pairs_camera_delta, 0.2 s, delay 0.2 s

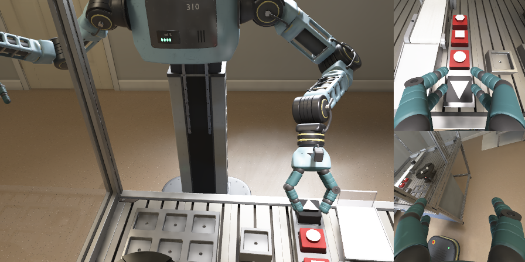R -564 -63 921, 32 90 -28, -91 38 15, 112, tips 19 -66 131, 19 66 131, -19 66 131, -19 -66 131. L 257 170 797, -4 99 -11, -99 -2 13, 38, tips 19 27 131, 19 -27 131, -19 -30 131, -19 30 131. Camera 1501, -6 -80 -59

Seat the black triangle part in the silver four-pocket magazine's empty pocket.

R: position x=+0 y=+0 z=+0 | L: position x=+0 y=+10 z=+7 grip=+1 thumb thumb_x=+0 thumb_y=+0 thumb_z=+0 middle middle_x=+0 middle_y=+36 middle_z=-13 ring ring_x=+0 ring_y=-36 ring_z=-13
